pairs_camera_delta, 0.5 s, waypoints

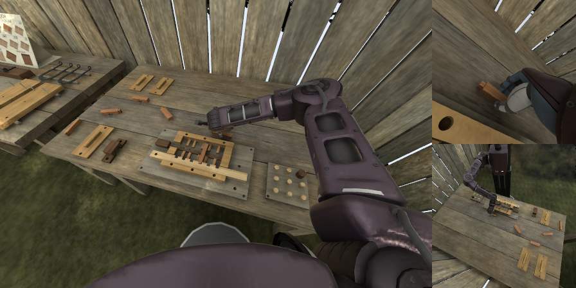R 29 -52 666, 0 57 82, 37 -76 53, 16, tips 12 24 105, 20 52 106, 6 53 106, -8 34 55, -18 33 50. Base. Camera 535, 0 -58 -82

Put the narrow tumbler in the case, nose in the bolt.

position x=+0 y=-8 z=-12 grip=-15 thumb thumb_x=+1 thumb_y=+10 thumb_z=-3 index index_x=-2 index_y=-6 index_z=-2 middle middle_x=-1 middle_y=-5 middle_z=-2 ring ring_x=+0 ring_y=+0 ring_z=-3 little little_x=+0 little_y=+0 little_z=-2 | base forward=+0 left=+0 turn_left=+0.0
